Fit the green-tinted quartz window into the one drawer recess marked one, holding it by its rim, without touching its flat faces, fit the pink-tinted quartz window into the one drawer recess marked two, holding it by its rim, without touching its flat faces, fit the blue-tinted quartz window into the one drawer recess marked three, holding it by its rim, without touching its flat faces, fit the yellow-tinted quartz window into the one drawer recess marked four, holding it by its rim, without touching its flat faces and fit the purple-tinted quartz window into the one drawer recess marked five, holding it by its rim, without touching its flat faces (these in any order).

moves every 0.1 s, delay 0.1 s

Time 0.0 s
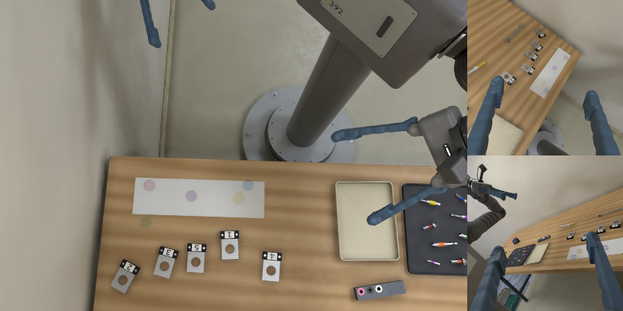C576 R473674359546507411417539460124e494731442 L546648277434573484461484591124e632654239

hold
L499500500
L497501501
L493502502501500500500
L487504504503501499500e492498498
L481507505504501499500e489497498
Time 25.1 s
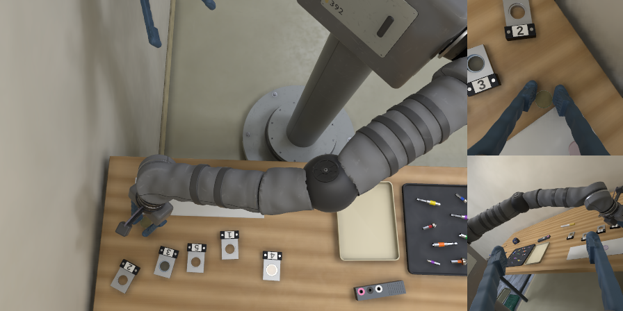C576 R474674359546507411417539460124e494731442 L442748263470590470429500570026e540660276

hold
L500508500
L500500500
L502492500
L507487498500499500500
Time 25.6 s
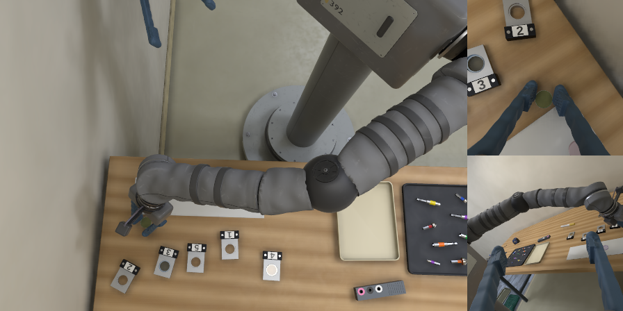C576 R473674359546507411417539460124e494731443 L442748263470591470429500570025e540659276

L515483495498498501500
L527484491497495502500
L539486488496493503500
L551488485495491504500
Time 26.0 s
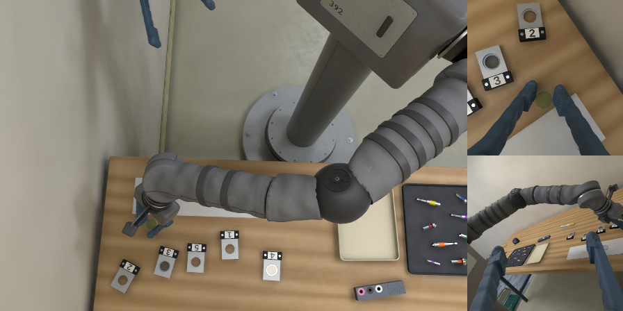C576 R473674359546507411417539460124e494731442 L449742261470589466426500567025e545652269

L560491482493489505500
L565494480493488505500
L568496480493487505500e536476472
L569498479493487505500
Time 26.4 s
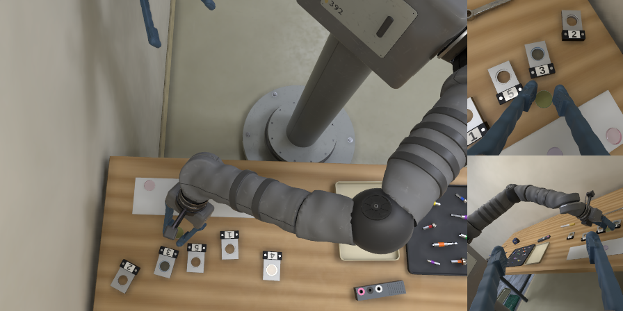C576 R473674359546507411417539460124e494731442 L472740254469583454417500556025e557644257

L567501480493487505500
L560504482494489504500
L550506485495492503500
L537507489497495501500
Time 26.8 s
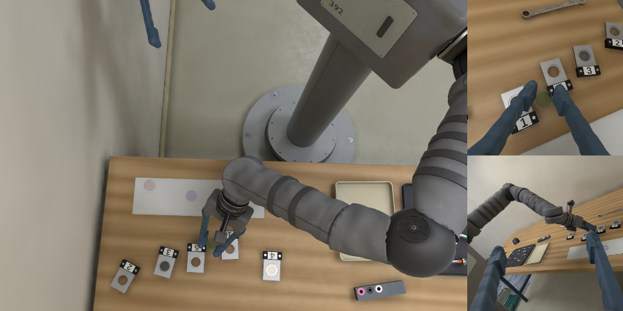C576 R473674359546507411417539460124e494731442 L491741248470578445411499546025e568640251

L526507493498497500500
L514505496
hold
hold
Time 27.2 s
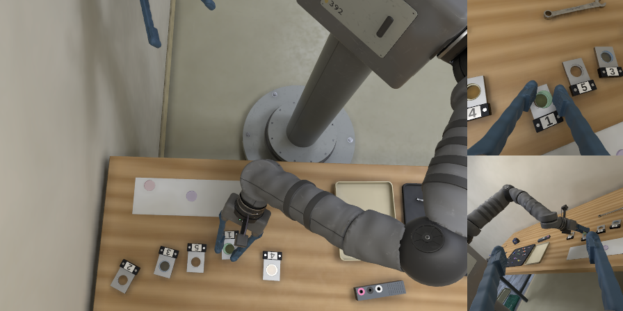C576 R473674359546507411417539460124e494731442 L496742247471578444411499545025e571641249

L501501500
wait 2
L501503500
L501505500
L501506499
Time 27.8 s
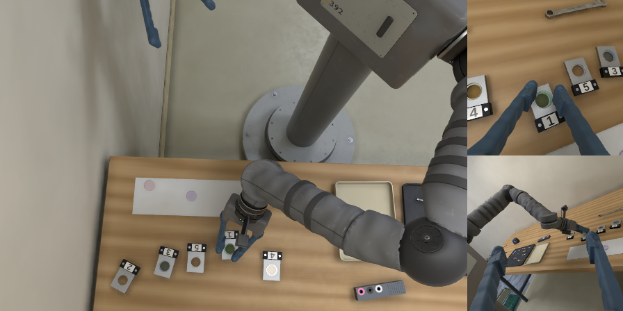C576 R473674359546507411417539460124e494731442 L497743247472578444410500544025e571641249

L500505500
L500504500
hold
L501502501
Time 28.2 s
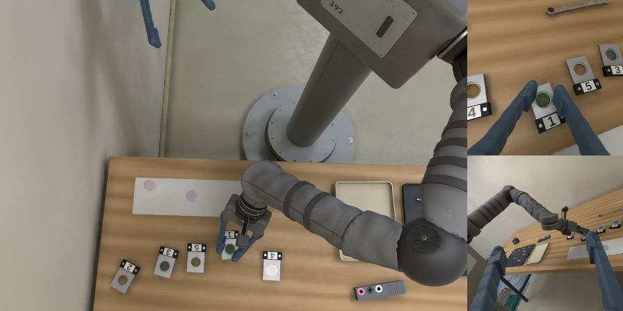C576 R473674359546507411417539460124e494731442 L497745247472578444410500544025e571642249

hold
L501501502
L501500502
hold
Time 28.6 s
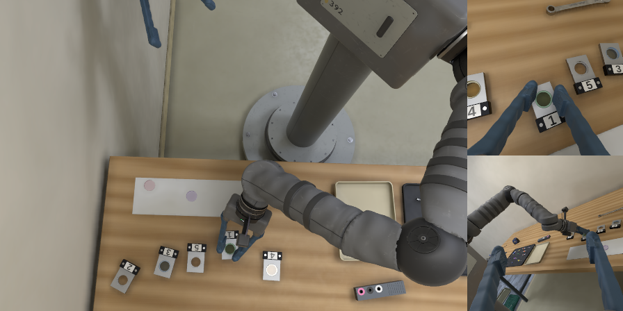C576 R473674359546507411417539460124e494731442 L497745247472578444410500544025e571642249

hold
hold
L500500500500500500505
hold
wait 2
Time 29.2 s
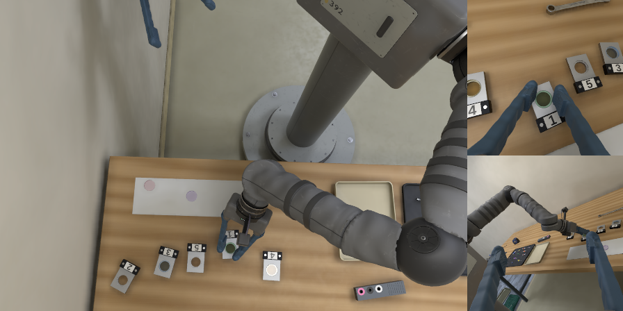C576 R473674359546507411417539460124e494731442 L497745247472578444410500545030e571642249

hold
hold
L500499500e498496502
L500495500
L499491501
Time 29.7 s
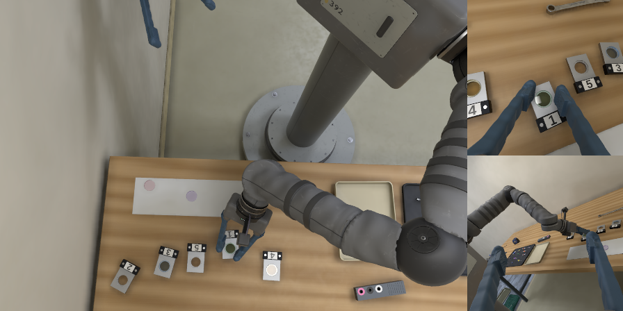C576 R473674359546507411417539460124e494731442 L497744247472578444410500545030e570641249

L495489506501502499500
L490489513503505498500
L481490523505509496500
L474492532507512494500
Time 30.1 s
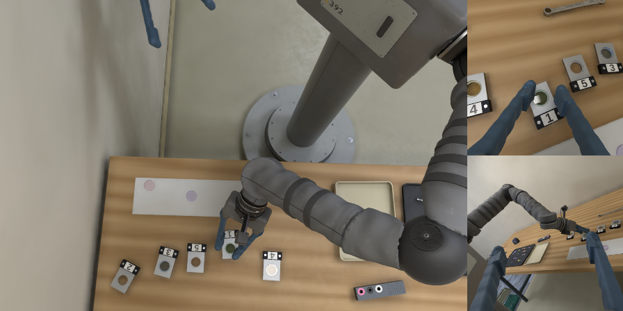C576 R473674359546507411417539460124e494731442 L494741251471580447413500549030e570639250

L467495541508515493500
L462498548510518492500e477499514
L460503551511519492500e474503516
L460506551511519492500
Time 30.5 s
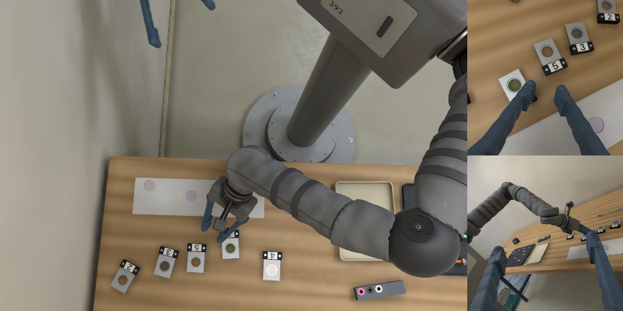C576 R473674359546507411417539460124e494731442 L485740263470586459421502562030e563638254

L464509546510517493500
L470510538509515494500
L479511527506510496500
L486510518504506498500
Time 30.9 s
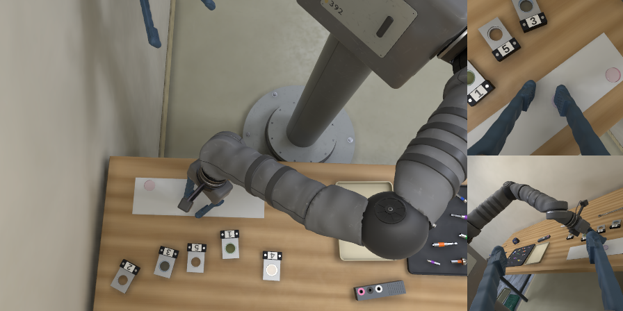C576 R473674359546507411417539460124e494731442 L473743277471592474434501575030e555642259

L492507510
hold
hold
hold
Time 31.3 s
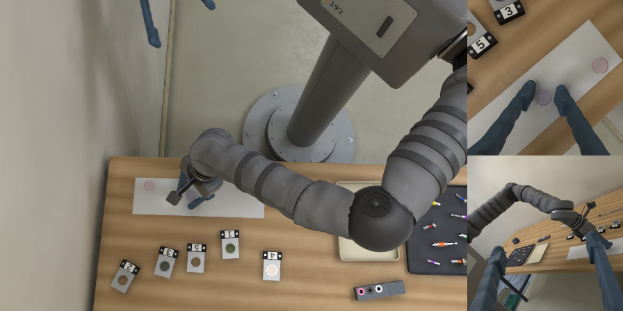C576 R473674359546507411417539460124e494731443 L470745281471593477437500578030e553644261

hold
L501503499500500500496
L501506499
L501507499
L500506500
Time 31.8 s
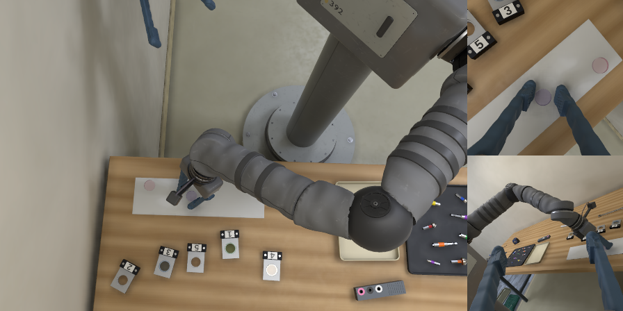C576 R473674359546507411417539460124e494731443 L471746281471593477437500578030e554645260

L500506500
L500506500
L500507500
L500509500
